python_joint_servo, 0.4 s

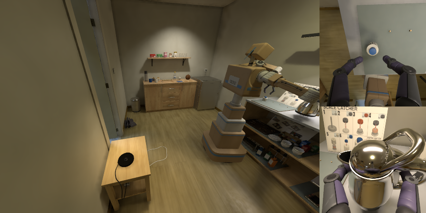R joints 48 70 -61 116 -14 -25 171, 532 -310 183, 85 32 -42, 36 -93 0, 108, tips 0 -61 147, 0 64 147. L joints 109 -3 -127 61 -63 34 -100, 481 121 130, -1 0 -100, 23 -97 0, 48, tips 0 33 146, 0 -32 147. Torso joints 535. Base. Camera -973 -1319 615, -2 90 -44, 100 3 0
right.servo_j([0.830, 1.227, -1.070, 2.022, -0.248, -0.442, 2.991])
right.gripper.move(0.108)
right.move_thumb(0.000, -0.061, 0.147)
right.move_index(0.000, 0.064, 0.147)
left.servo_j([1.901, -0.054, -2.223, 1.070, -1.108, 0.593, -1.749])
left.gripper.move(0.048)
left.move_thumb(0.000, 0.033, 0.146)
left.move_index(0.000, -0.032, 0.147)
torso.move(0.535)
base.move(0.000, 0.000, 0.000)

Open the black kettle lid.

right.servo_j([0.878, 1.148, -1.092, 2.044, -0.341, -0.261, 2.901])
right.gripper.move(0.093)
right.move_thumb(0.000, -0.027, 0.147)
right.move_index(0.000, 0.016, 0.149)
left.servo_j([1.950, 0.004, -2.186, 1.116, -1.096, 0.630, -1.793])
left.move_thumb(0.000, 0.034, 0.145)
torso.move(0.537)
